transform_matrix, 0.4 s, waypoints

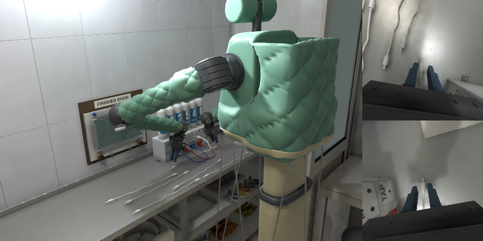R 649 -331 65, 3 -40 -91, -100 -8 0, 24. L 614 73 65, -5 40 -91, 99 11 0, 23. Base. Camera -763 1078 880, 75 -59 -31, -63 -78 -4
right matrix: 0.072 -0.997 0.029 0.649 -0.912 -0.077 -0.404 -0.331 0.405 0.003 -0.914 0.065; gripper: 0.024
left matrix: -0.103 0.994 -0.045 0.614 0.908 0.113 0.404 0.073 0.406 0.001 -0.914 0.065; gripper: 0.023
base: 0.000 0.000 0.000

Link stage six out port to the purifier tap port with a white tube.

right matrix: -0.083 -0.996 -0.039 0.652 -0.908 0.092 -0.409 -0.331 0.411 0.002 -0.912 0.014
left matrix: -0.245 0.963 -0.113 0.615 0.879 0.270 0.393 0.072 0.409 -0.003 -0.912 0.013
